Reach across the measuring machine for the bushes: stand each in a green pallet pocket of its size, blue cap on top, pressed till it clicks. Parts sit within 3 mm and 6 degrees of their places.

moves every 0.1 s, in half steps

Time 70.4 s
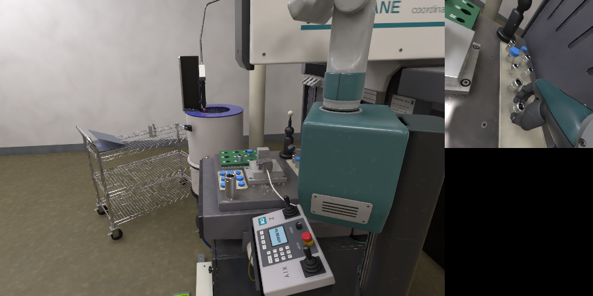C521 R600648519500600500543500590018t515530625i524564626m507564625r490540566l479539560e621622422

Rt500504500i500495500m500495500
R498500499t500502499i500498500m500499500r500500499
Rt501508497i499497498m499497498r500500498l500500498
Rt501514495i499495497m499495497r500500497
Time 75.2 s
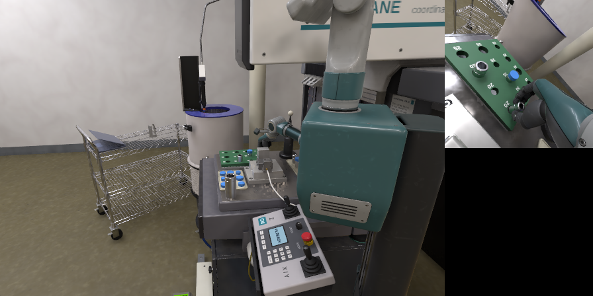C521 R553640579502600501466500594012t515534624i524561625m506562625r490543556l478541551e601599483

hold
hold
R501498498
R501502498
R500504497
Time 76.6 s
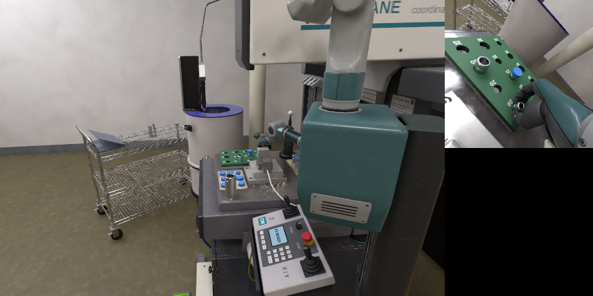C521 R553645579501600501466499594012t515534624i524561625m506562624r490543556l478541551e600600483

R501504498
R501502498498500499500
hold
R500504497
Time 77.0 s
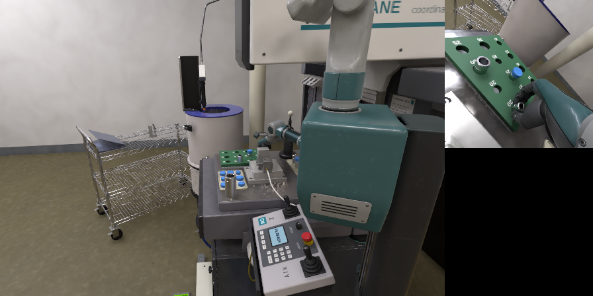C521 R553645579502600500466500594012t515534624i524560625m506562624r490543556l478541551e600600483

hold
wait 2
R502502497t501507498i499497499m500497499
R502498497t500501500i500500501m500499500
Rt500499500i500501500m500501500
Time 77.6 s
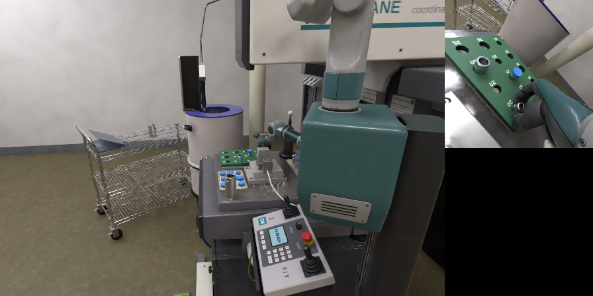C521 R553645580502600500466500594014t515532624i524561625m506562625r490543556l478541551e600600483

R501498496t500498500i500502500m500502500
Rt500498500i500503500m500503500
Rt500498500i500503500m500503500
Rt500498500i500503500
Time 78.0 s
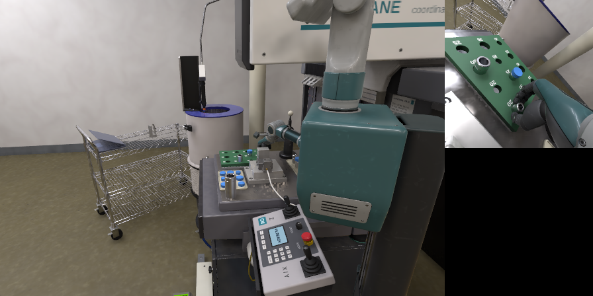C521 R553645579502600500466500594019t514530624i524563625m506566625r490543556l478541551e600600483

Ri500503500m500499500
hold
hold
R501484496t500498500i500503500m500501500
R502466497
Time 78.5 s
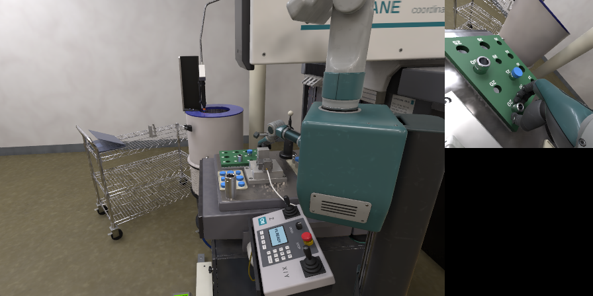C521 R553645579502600500466501594021t514529624i524566625m506564625r490543556l478541551e600600483

R509446495t500498500i500501500m500502500r500499502l500499502
R521442489500504500500t501498500m500502500r500497504l500499503
R547450479500510500500r500498506l501497504
R574468467499518502500r500499504l501499505
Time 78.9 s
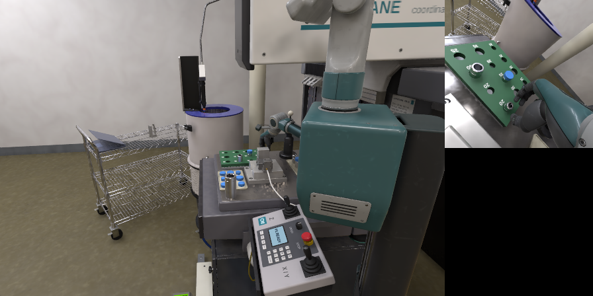C521 R557634578502600501469500595025t515527624i524567625m506567625r490541560l478540554e605598483

R593486453499526502500i500501500
R597494444500532500500m500501500r500500502l500500503
R595498434500536500500r500500502e549530437
R585498427500538500500r500500502l500500502
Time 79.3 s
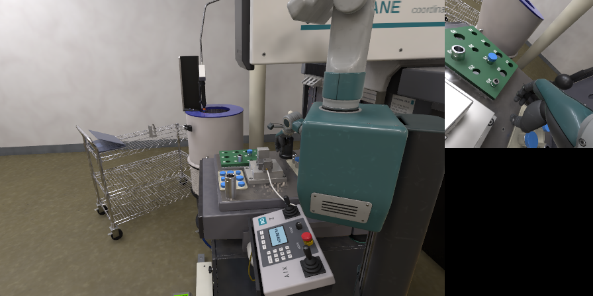C521 R574633569501600500486500599026t515526624i524568625m506568625r490541563l478539558e615604471

R576500422500538500500r500500502
R569500422500538500500r500500502
R566502419498540499500
R564502418498540499500
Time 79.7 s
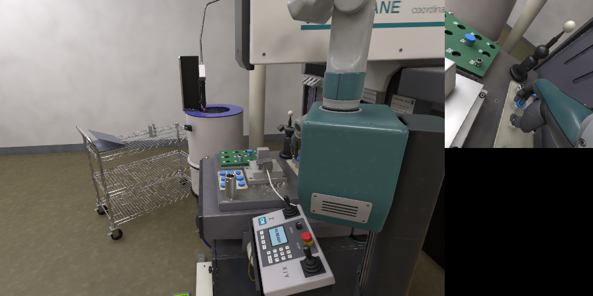C521 R591632552501600501516499599026t515526624i524568625m506568625r490541565l478539559e622611456

R565500414499540502500
R566500412499538502500e520520426
R566502409500536500500
R565504411498532499500
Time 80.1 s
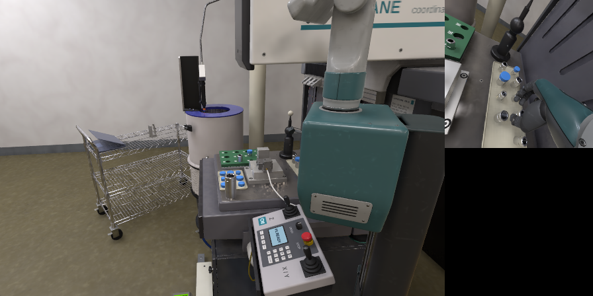C521 R604632535500600501542499591027t515526624i524568625m506568625r490541566l478539559e625615441

R559510419497526500500
R549514434499518502500
R532518456500510500500
R517520475
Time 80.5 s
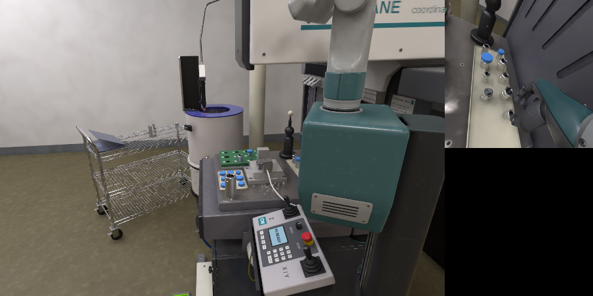C521 R615635521499600501554500584027t515526624i524568625m506568625r490541566l478539559e626618426

R503516490
hold
R497502500
R498500499
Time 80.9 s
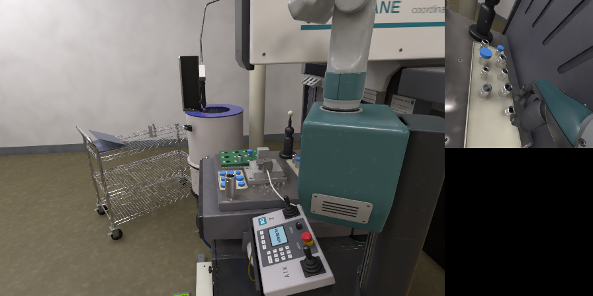C521 R615637520500600500554500584027t515526624i524568625m506568625r490541566l478539559e626618424

hold
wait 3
R494500501
hold
hold
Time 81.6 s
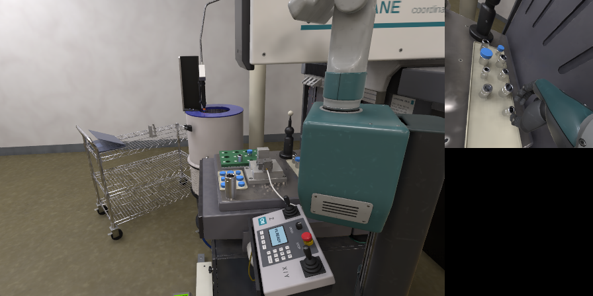C521 R615637520500600500554500584027t515526624i524568625m506568625r490541566l478539559e626618425

hold
R496512499
R496524499
R496536499e496504492
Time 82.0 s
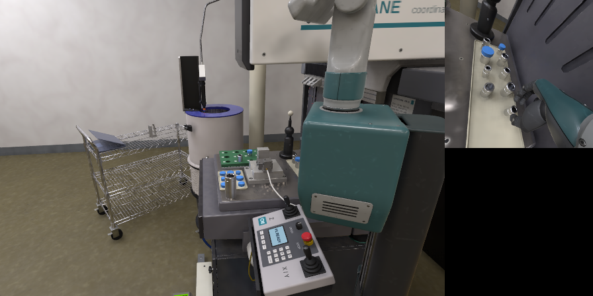C521 R615640520500600500554500584027t515526624i524568625m506568625r490541566l478539559e625619424

R497538498
R498530499
R498518499
R498508499
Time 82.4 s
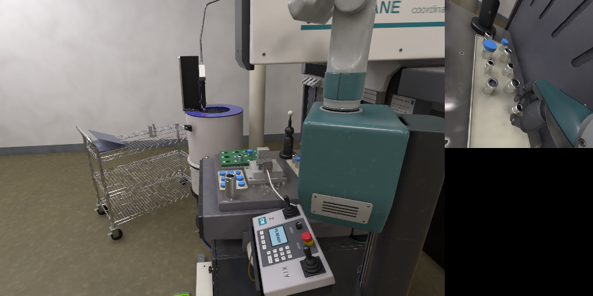C521 R615646520500600500554500584027t515526624i524568625m506568625r490541566l478539559e624620422

R497504498
hold
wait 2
R498500499t500504500i500496500m500496500
R501502498
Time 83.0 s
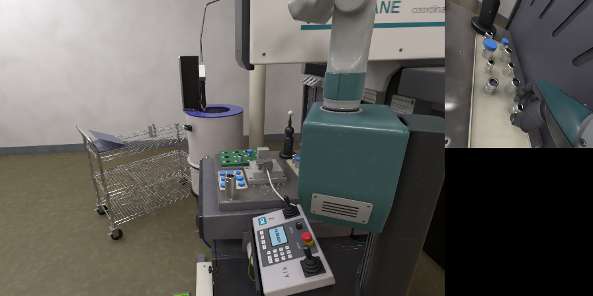C521 R615646520500600500554500584023t515528624i524566625m506566625r490541566l478539559e624620421

Rt500504500m500496500
R500500497t500504500i500496500m500496500
Rm500496500
Rt500503500i500496500
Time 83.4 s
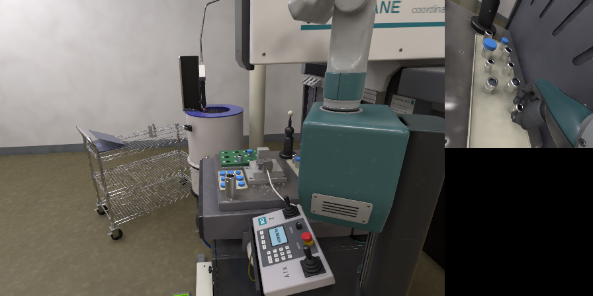C521 R615647520500600500554500584015t515532624i524562625m506562625r490541566l478539559e624620421

Rt500503499i500500499m500499499
R498498499t501508497i499498499m500498498r500500497l501500498
R498486499t501510497i499498499m500497498
R498468499t500508497i499497499m500496498r500500497l501501497
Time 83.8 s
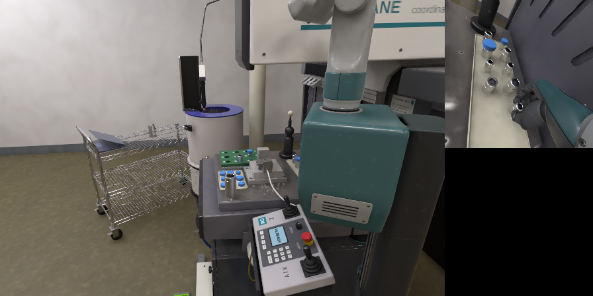C521 R615645520500600500554500584013t516534623i523562625m506563625r490541563l479539558e624620421

R496442499t500507498i500495499m500495499r500500497
R494424501l501500498
R487422513t500508498m500494498r500500497l500500498
R475436529t500510497l500500498e508482567
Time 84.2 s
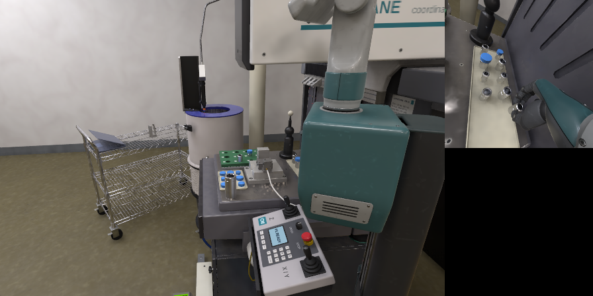C521 R614631522500600501554500584013t515533624i524561625m506562625r490540560l479540555e626618427

R455456551498496499500t501512496i499495498m500493497r500501497l500500498e499482586
R439472572498494499500l500501498e488482597
R430486583500492500500t501513496i499494498r500501498l500501498
R429494584500490500500m499493497r499501498l500501498
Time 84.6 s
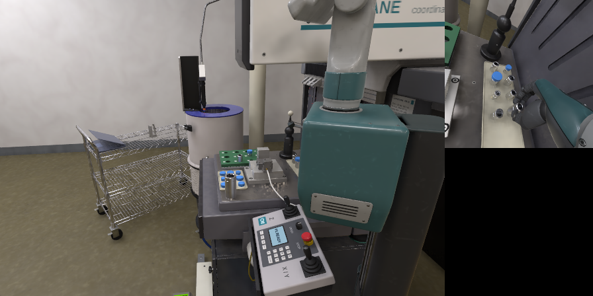C521 R604626534500600500551500586012t516534623i524561624m507562625r490541558l479541553e624614445

R429498584500490500500
R429496584502490501500
R429496584503490500500
R429498581503492500500e461468579
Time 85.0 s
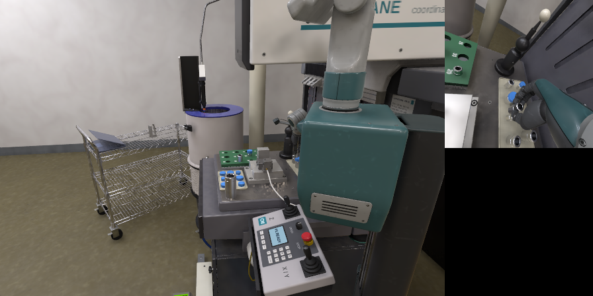C521 R588626554500600500544500590012t516534623i524561625m506562625r490542556l478541551e617610462

R426498579t500512496m500492497r500501499e457464578
R421500575e448462576
R413498566
R407498557
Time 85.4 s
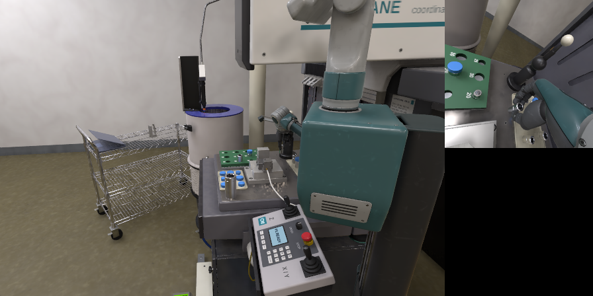C521 R571626569500600500543500590012t516534623i524561624m506562625r490543556l478541551e607603478

R401498545
R397498534
R393500523
R393502513
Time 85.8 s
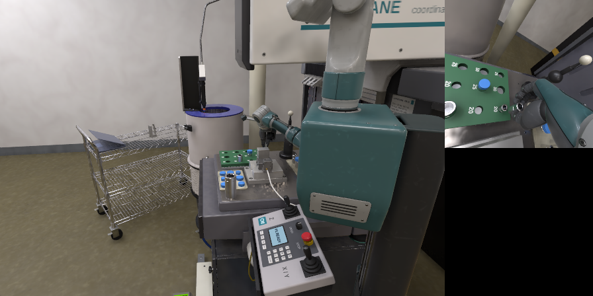C521 R550626577500600500543500590012t516534623i524561624m506562625r490543556l478541551e592598488

R401510509
R417520506
R448536502
R476546499
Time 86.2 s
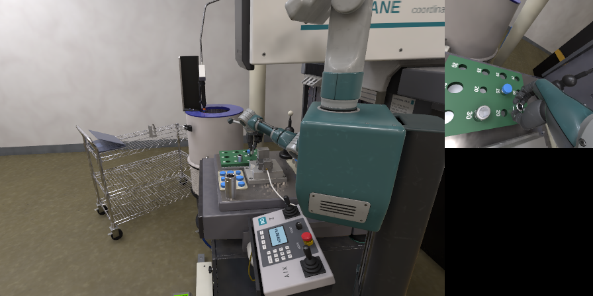C521 R536632578500600500543500590012t516534623i524561624m506562625r490543556l478541551e578597490

R497542498
R502530497
R502516497
R500508497
